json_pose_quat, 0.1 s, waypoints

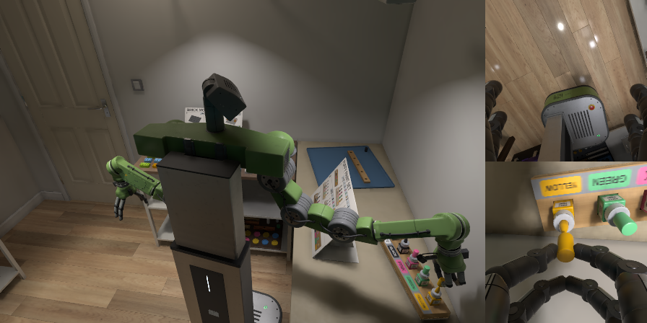R 27 -802 164, 8 -27 -96, 96 27 0, 11, tips 19 -13 146, 18 13 146, -18 4 142, -18 -6 143. L 76 543 96, 0 0 -100, 96 -30 0, 126, tips 18 74 147, 18 -74 147, -18 -74 147, -18 74 147. Base. Camera -777 -417 1061, 78 32 -54, 34 -94 -5
{"right": {"position": [0.027, -0.802, 0.164], "rotation": [0.113, 0.598, 0.789, -0.083], "gripper": 0.011, "thumb": [0.019, -0.013, 0.146], "index": [0.018, 0.013, 0.146], "middle": [-0.018, 0.004, 0.142], "ring": [-0.018, -0.006, 0.143]}, "left": {"position": [0.076, 0.543, 0.096], "rotation": [0.001, -0.805, -0.593, -0.002], "gripper": 0.126, "thumb": [0.018, 0.074, 0.147], "index": [0.018, -0.074, 0.147], "middle": [-0.018, -0.074, 0.147], "ring": [-0.018, 0.074, 0.147]}, "base": [0.000, 0.000, 0.000]}

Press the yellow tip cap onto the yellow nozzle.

{"right": {"position": [0.026, -0.801, 0.154], "gripper": 0.000, "thumb": [0.019, 0.014, 0.131], "index": [0.017, -0.026, 0.121], "middle": [-0.018, -0.023, 0.124], "ring": [-0.018, 0.022, 0.124]}, "left": {"position": [0.077, 0.543, 0.095], "rotation": [0.000, -0.805, -0.593, -0.001]}}
